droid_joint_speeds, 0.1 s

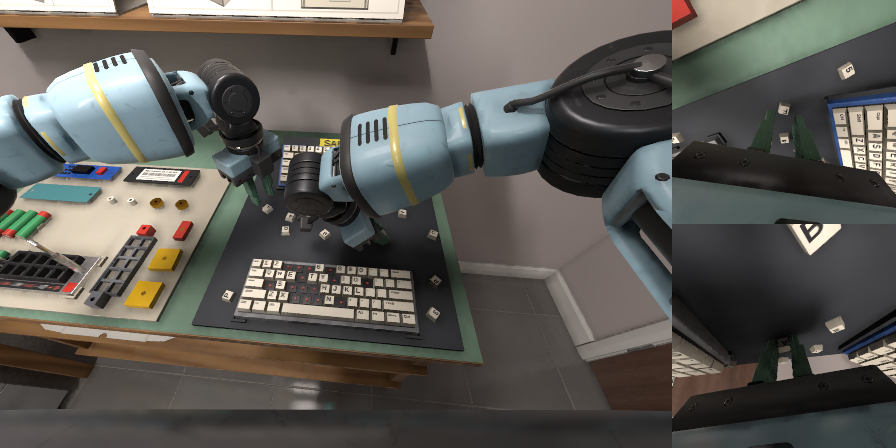R joints 134 1 -119 88 90 -99 -20, 509 -90 24, 15 -61 -78, 97 23 0, 17. L joints 125 29 -94 83 93 -87 -74, 587 157 59, 1 0 -100, 79 -62 1, 25. Torso joints 333. Base. Head 0 51. Camera 213 0 427, 62 0 -78, 0 -100 0

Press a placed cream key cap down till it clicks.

[0.18, -0.05, -0.07, -0.02, 0.24, 0.02, -0.12, 0.88, -0.04, 0.01, -0.02, 0.01, -0.02, 0.03, 0.00, 0.77, 0.021, 0.000, 0.000, 0.00, 0.00, 0.00]
